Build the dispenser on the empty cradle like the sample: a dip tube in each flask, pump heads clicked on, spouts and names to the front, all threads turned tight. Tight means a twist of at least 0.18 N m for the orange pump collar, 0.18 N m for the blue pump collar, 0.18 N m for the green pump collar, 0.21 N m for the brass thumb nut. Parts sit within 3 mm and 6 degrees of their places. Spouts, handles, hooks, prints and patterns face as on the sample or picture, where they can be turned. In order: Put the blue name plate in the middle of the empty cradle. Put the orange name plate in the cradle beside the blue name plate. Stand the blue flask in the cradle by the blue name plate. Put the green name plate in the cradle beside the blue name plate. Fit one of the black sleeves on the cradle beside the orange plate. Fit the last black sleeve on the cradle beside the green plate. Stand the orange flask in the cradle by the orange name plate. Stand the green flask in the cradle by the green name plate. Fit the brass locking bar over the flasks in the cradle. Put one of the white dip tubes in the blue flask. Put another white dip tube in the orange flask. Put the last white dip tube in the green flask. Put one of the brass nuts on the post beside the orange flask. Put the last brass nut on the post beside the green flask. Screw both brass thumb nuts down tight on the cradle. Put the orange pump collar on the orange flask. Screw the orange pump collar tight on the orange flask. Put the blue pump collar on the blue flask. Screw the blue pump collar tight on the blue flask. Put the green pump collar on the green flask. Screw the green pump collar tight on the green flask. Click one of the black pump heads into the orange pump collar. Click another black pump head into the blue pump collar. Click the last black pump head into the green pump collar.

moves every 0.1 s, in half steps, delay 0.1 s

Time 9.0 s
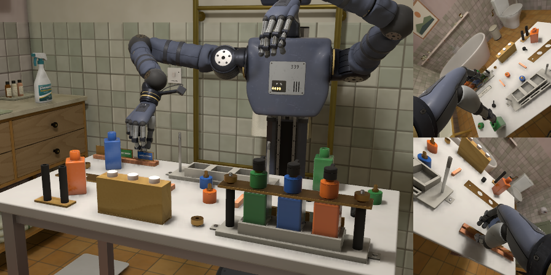C514 R451594600500600500460500408020t515529624i523564626m506564625r490540566l479539560e438522697 L541517550499600500555500584096t515512623i521394624m504394625r487393622l472396602e630499578

R500518500
R500512500
hold
hold
Rt500502500i500497499m500499500
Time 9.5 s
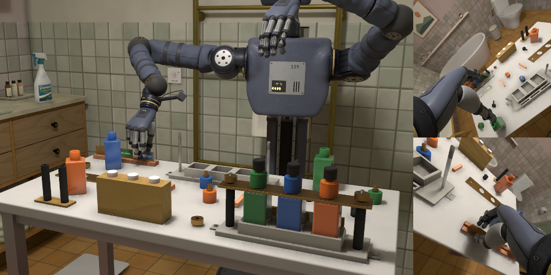C514 R451598600499600500460500408020t515529624i523564626m506564625r490540566l479539560e437524696 L541517550499600500555500584096t515512623i521394624m504394625r487393622l472396602e630499578

Rt500506500i500493499m500495500
hold
Rt500505500m500495500
Rt500505500i500496500m500495500
Ri500496500m500495500
Rt500505500m500495500
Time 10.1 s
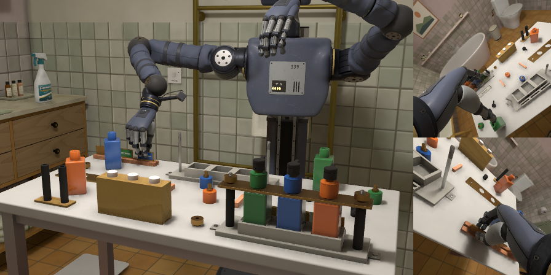C514 R451598600499600500460500408006t515536624i523557625m506558625r490540566l479539560e437524696 L541517550499600500555500584096t515512623i521394624m504394625r487393622l472396602e630499578

Rt500505500i500496500m500495500
Rt500501500i500499500m500497500
Rt500509496i499496498m500497497r500500499l500500499
Rt501518493i498493497m499494496r500500497l501500497
Rt502523490i498491496m499492495
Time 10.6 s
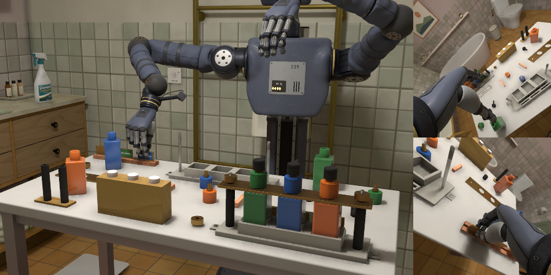C514 R451598600499600500460500408001t515538625i524554625m506554626r490540566l479539560e437524696 L541517550499600500555500584096t515512623i521394624m504394625r487393622l472396602e630499578

Rt502520491i498490496m499491495r500500497
R500488500r500500497l501500497
R501470498t502519492m500490495
R508448496500492500500r500500497
R515430494500482500500r500500497l500500498
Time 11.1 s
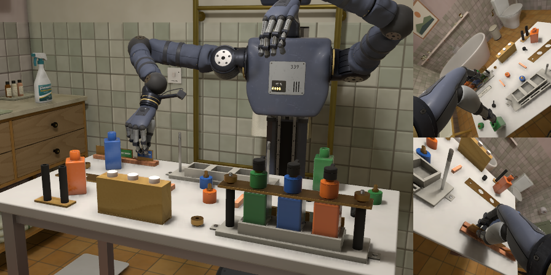C514 R451595600499600500460500408000t515540624i524554625m506554624r490540561l479539555e437523697 L541517550500600500555500584096t515512623i521394624m504394625r487393622l472396602e630499578

R526428487500464500500
R538438482500446500500
R545454477500434500500t502520492i497490496r499501498l500501498
R549470475501430498500
R549480475501428498500
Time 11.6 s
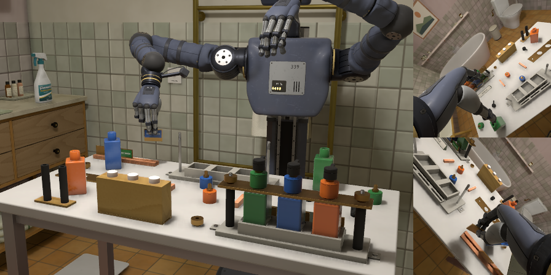C514 R459578596499600500498500400000t515540624i524553625m507554625r491540558l479539553e438521697 L541517550499600500555500584096t515512623i521394624m504394625r487393622l472396602e630499578

R549488475500428500500
R549494475500428500500t503520492r500501499l500501499
R551496475500428500500
R551500475500428500500
R551502475500428500500
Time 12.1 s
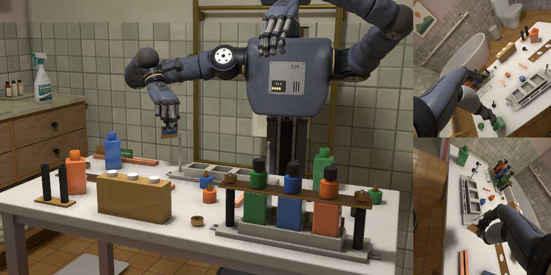C514 R472575590500600500561500421000t516540624i523554625m507554625r490542556l478541551e436551680 L541517550500600500555500584096t515512623i521394624m504394625r487393622l472396602e630499578

R551506475502428501500r500502499l500501500
R550508476502428501500
R549510475500430500500
R549510475500430500500
R550512476500430500500e534492414
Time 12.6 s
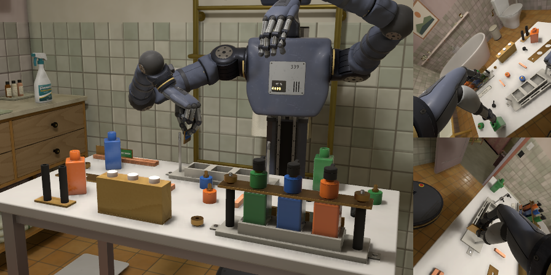C514 R486577583500600500597500477000t516540624i523554625m507554625r490543556l478542551e444564652 L541517550500600500555500584096t515512623i521394624m504394625r487393622l472396602e630499578

R551514475500428500500e528470422
R549516475500428500500e529462426
R550518476500430500500e534460427
R550520476500430500500e537454429
R549522475500430500500e544454430
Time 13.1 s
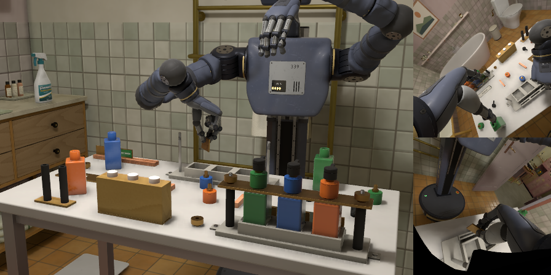C514 R500581576500600500590500543000t516540624i523554625m507554625r490543555l478542551e453557630 L541517550500600500555500584096t515512623i521394624m504394625r487393622l472396602e630499578

R549524475500430500500e550456435
R549528478500432500500e556458437
R538528482500444500500e549466452
R524524489500462500500e534472468
R512516494498482499500e515482484
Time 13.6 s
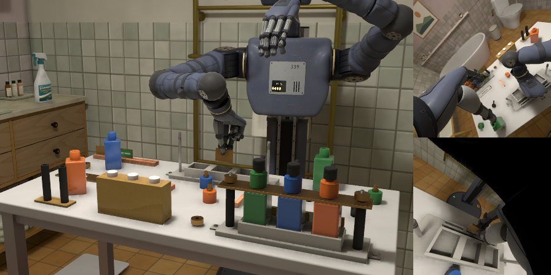C514 R512588570499600501548500588000t516540624i523554625m507554625r490543555l478542551e467546613 L541517550499600500555500584096t515512623i521394624m504394625r487393622l472396602e630499578

R504506498498494499500e504498498
hold
hold
R503502500502500504500
R506506502503498505500e508492494
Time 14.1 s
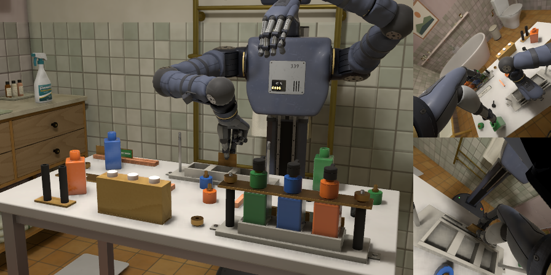C514 R514591569500600500540500592000t516540624i523554625m507554625r490543555l478542551e469544611 L541517550500600500555500584096t515512623i521394624m504394625r487393622l472396602e630498578

R506510502503498505500e508488494
R503512503503498503500e505486494
R502514501e504492495
R500514500e501496498
R500514500e501494498
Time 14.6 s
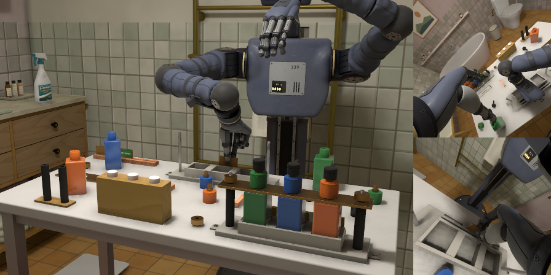C514 R515594569496600503539499592000t516540624i523554625m507554625r490543555l478542551e471542609 L541517550500600500555500584096t515512623i521394624m504394625r487393622l472396602e629499578

R500514500e501494498
hold
hold
hold
R500502500t501510497i499494498m499495498
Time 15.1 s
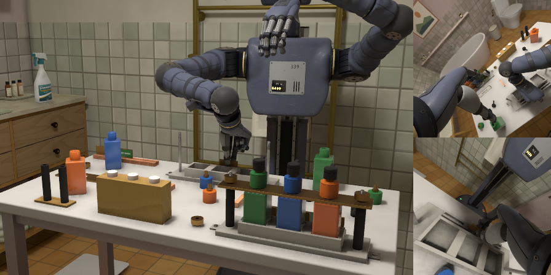C514 R515596569497600503539499592000t516540624i523554625m507554624r490543555l478542551e471541609 L541517550499600500555500584096t515512623i521394624m504394625r487393622l472396602e630499578

Rt501500500i500499500m500499500
Rt500499500i500502500m500502500
Rt500498500i500503500m500503500
Rt500497500i500504500m500504500
Rt500492500i500508500m500508500r500499502l500499501
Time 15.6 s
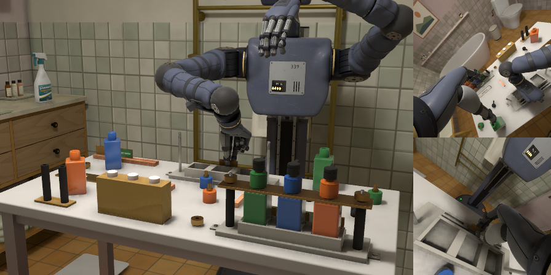C514 R515596569497600503539499592003t516538624i523556625m507556625r490543555l478542551e471541609 L541517550499600500555500584096t515512623i521394624m504394625r487393622l472396602e630499578

Rt499492500r500496504l501497503
Rm499506500r500499505l500498504
Rt499493501r500499503l501498506
Rt499493501r500500506
Rt499492501l501500504
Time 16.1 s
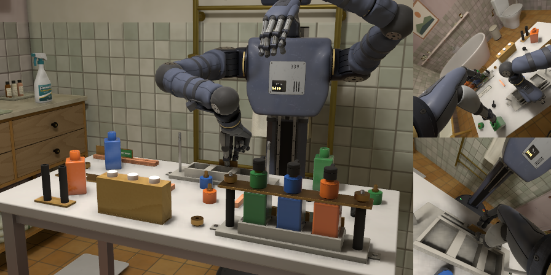C514 R515596570497600503539499592015t516533624i523564625m507564625r490541560l478539556e471541609 L541517550499600500555500584096t515512623i521394624m504394625r487393622l472396602e630499578

Rr500499505l500500502
R498500499t498491501r500500502l500500502
Ri501501500
R500498497t499491502
Rt499491502
Rt499490502
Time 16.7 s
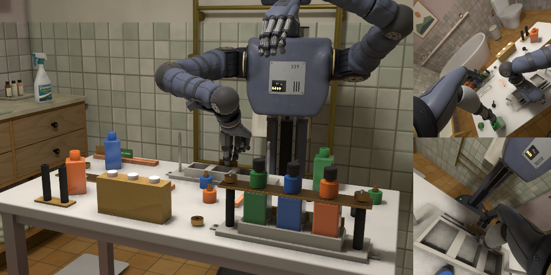C514 R515596570497600503539499592018t515531623i524564625m506564625r490540566l478539560e471541609 L541517550499600500555500584096t515512623i521394624m504394625r487393622l472396602e630499578

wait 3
Rt498490502
R497494497
R497476497e498480499
R489454501499508502500e485456506
R476432511499522502500t501502500e467454522
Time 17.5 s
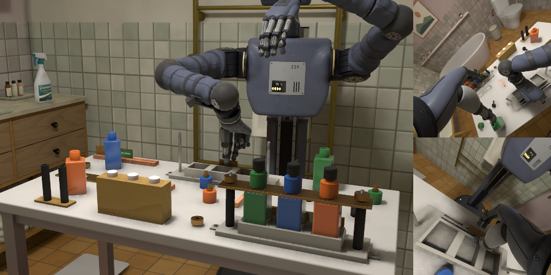C514 R515592570496600503539499592027t513522626i524565625m506564625r490540566l479539560e470539609 L541517550500600500555500584096t515512623i521394624m504394625r487393622l472396602e630499578

R458424523497540500500t502507499e442458546
R438430532497556500500
R424444536497568500500t501505499
R421456536498572499500
R421468536498574499500
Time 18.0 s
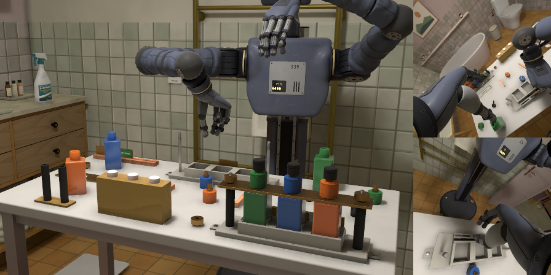C514 R499574577497600502578502563021t515528625i524565625m506565625r490540566l479539560e454529624 L541517550499600500555500584096t515512623i521394624m504394625r487393622l472396602e630499578

R421476536497574500500
R422482539497572500500
R422488539497572500500
R421492536497574500500
R421494536499574502500
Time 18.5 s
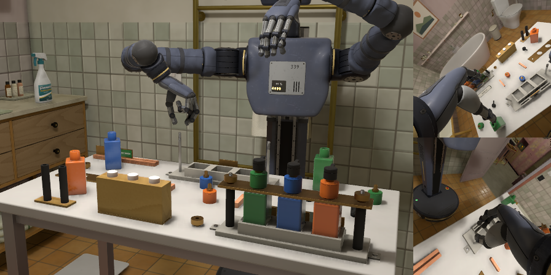C514 R478569587498600501600502498020t515529625i524565625m506565625r490540566l479539560e438530655 L541517550499600500555500584096t515512623i521394624m504394625r487393622l472396602e630499578

R421498536499572502500
R421502536497572500500
R421506536498574499500
R420508538498574499500
R420510538497574500500
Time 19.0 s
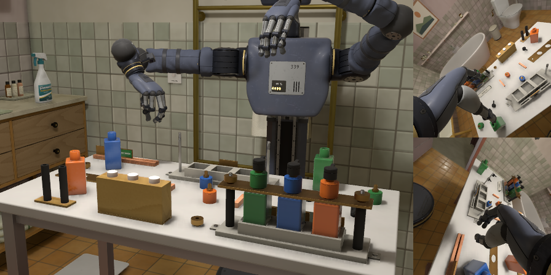C514 R456570597499600501575502434020t515529625i524565625m506565625r490540566l479539560e435533685 L541517550499600500555500584096t515512623i521394624m504394625r487393622l472396602e630499578

R421514536499572502500
R423520538500572500500e519516572 Le500500500
R423524538498574499500
R423530535497574500500
R421538536500572500500
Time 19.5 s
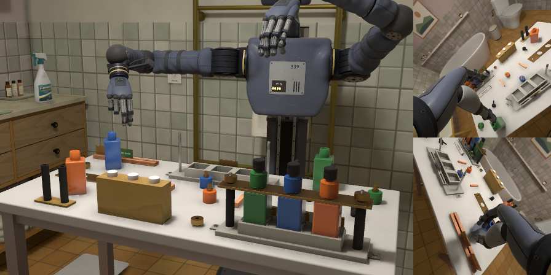C514 R434575607500600500515500401020t515529625i524565625m506565625r490540566l479539560e440536707 L541517550499600500555500584096t515512623i521394624m504394625r487393622l472396602e630499578

R427546533500568500500
R435560529500560500500
R454560522499544502500e509502515
R474550513499524502500e503504503
R492532504500510500500e500500500
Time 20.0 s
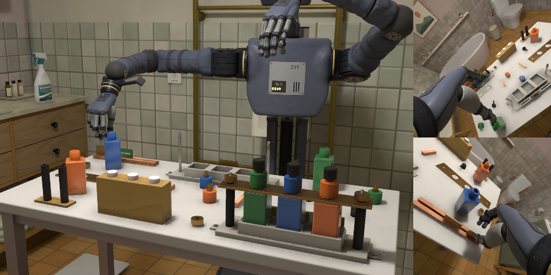C514 R418589615500600499463499407020t515529625i524565625m506565625r490540566l479539560e444536716 L541517550500600500555500584096t515512623i521394624m504394625r487393622l472396602e629499578

R499514502e500498500
Re500502500
hold
hold
hold
R497504500
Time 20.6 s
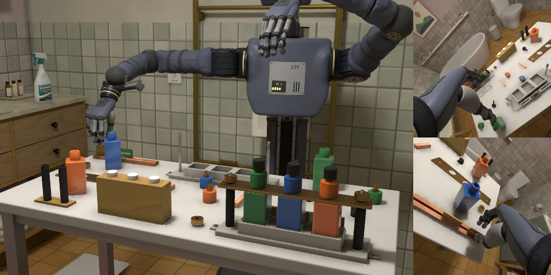C514 R417592615500600500461500408020t515529625i524565625m506565625r490540566l479539560e444536716 L541517550499600500555500584096t515512623i521394624m504394625r487393622l472396602e629499578

R493510502
R492516504
R491520505
R495520503
R499518502
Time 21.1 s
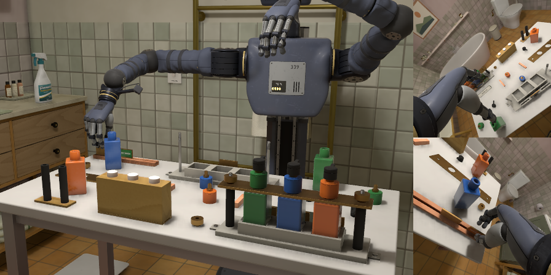C514 R415595616500600500461500408020t515529625i524565625m506565625r490540566l479539560e443536715 L541517550499600500555500584096t515512623i521394624m504394625r487393622l472396602e629499578

R502510501
R502504501
hold
hold
Rt500505500i500495500m500497501
Rm500496501
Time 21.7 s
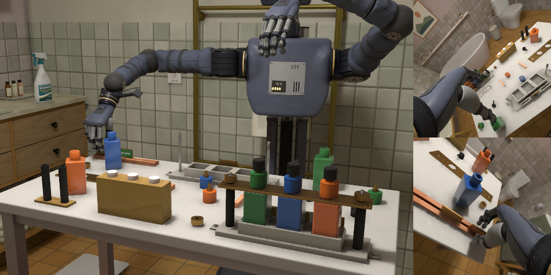C514 R415598616500600500461500408020t515529625i524565625m506565625r490540566l479539560e443536715 L541517550499600500555500584096t515512623i521394624m504394625r487393622l472396602e629499578

Rt500505500i500494500m500496500
Rt500505500i500494500m500494500
Rt500505500i500494500m500494500
Rt500505500i499494500m500495500
Rt500505500i499494500m500494500
